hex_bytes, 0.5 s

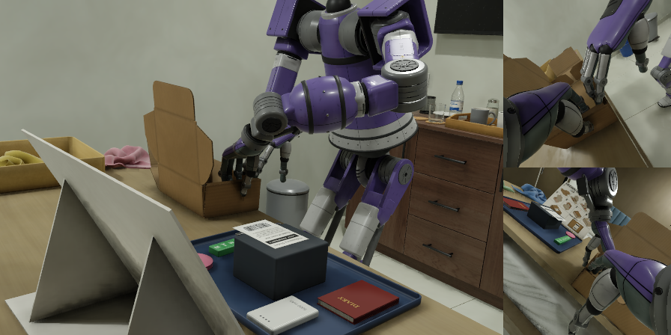R 59 345 1263, -16 97 -20, -64 -26 -72, 96, tips 15 -13 123, 20 108 123, 4 106 126, -13 106 121. L -8 358 1182, -1 100 0, 60 0 -80, 5, tips 14 -39 124, 21 -58 124, 4 -59 123, -12 -60 121. Base. Camera 417, 1 25 97, 100 -4 0

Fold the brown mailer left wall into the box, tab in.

80080080080080080011E80080080080E7FF7FB800800800800800800800800800800800800FFF80E8037F7800800800800800800800800800800800800
